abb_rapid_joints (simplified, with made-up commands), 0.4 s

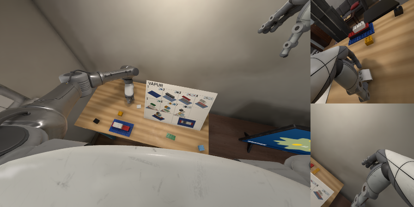R joints 50 80 -5 142 85 -104 66, 510 -321 574, -1 -1 -100, 100 0 -1, 104, tips 9 -10 133, 25 112 135, 7 113 135, -11 113 131. L joints 52 35 -72 65 96 -91 -133, 578 258 14, 0 0 -100, 98 19 0, 28, tips 15 -20 122, 17 -81 123, 7 -47 80, -11 -43 71. Torso joints 802. Base. Head 6 60. Camera 152 5 764, 47 5 -88, 10 -100 0
T_ROB_R: MoveAbsJ [49.9,80.1,-5.3,141.7,85.5,-104.2,65.7], v10, fine, tool0;
T_ROB_R: g_MoveTo 103.7;
T_ROB_R: Set_thumb [8.8,-10.0,133.1];
T_ROB_R: Set_index [24.9,112.3,134.9];
T_ROB_R: Set_middle [6.5,112.7,135.3];
T_ROB_R: Set_ring [-11.4,113.1,131.3];
T_ROB_L: MoveAbsJ [52.5,35.2,-72.1,65.4,96.2,-91.3,-133.3], v10, fine, tool0;
T_ROB_L: g_MoveTo 27.6;
T_ROB_L: Set_thumb [14.7,-20.4,122.1];
T_ROB_L: Set_index [16.8,-81.0,123.0];
T_ROB_L: Set_middle [7.0,-47.4,80.1];
T_ROB_L: Set_ring [-10.7,-43.1,71.3];
Set_torso [802.3];
Set_base [0.0,0.0,0.0];
Set_head [5.6,60.1];

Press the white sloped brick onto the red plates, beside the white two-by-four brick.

T_ROB_L: MoveAbsJ [52.2,34.7,-72.2,64.3,95.8,-91.0,-133.6], v20, fine, tool0;
T_ROB_L: g_MoveTo 18.0;
T_ROB_L: Set_thumb [16.2,-27.4,122.1];
T_ROB_L: Set_index [18.0,-73.9,123.0];
T_ROB_L: Set_middle [7.0,-47.4,80.2];
T_ROB_L: Set_ring [-10.7,-43.1,71.4];
Set_base [-0.1,0.1,0.0];
